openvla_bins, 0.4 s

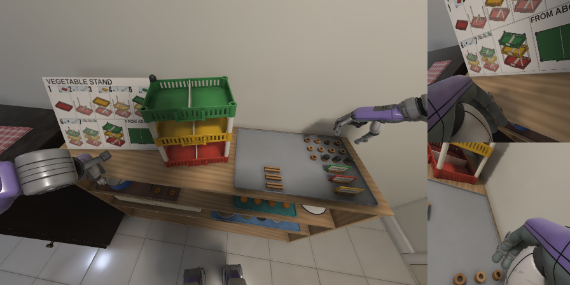R 476 -23 509, 0 65 76, -72 -53 45, 46, tips 15 16 124, 24 77 125, 7 77 125, -10 40 66. L -368 112 471, 0 64 77, 70 55 -46, 26, tips 15 -26 124, 23 -68 125, 6 -67 126, -10 -40 66. Base. Head -4 50. Camera 529, 0 -64 -76

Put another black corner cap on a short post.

129 157 163 128 126 127 122 128 128 128 128 128 128 128 128 128 128 128 128 128 128 128 128 128 128 70 128 128 128 128 128 128 128 128 128 128 128 128 128 128 128 128 128
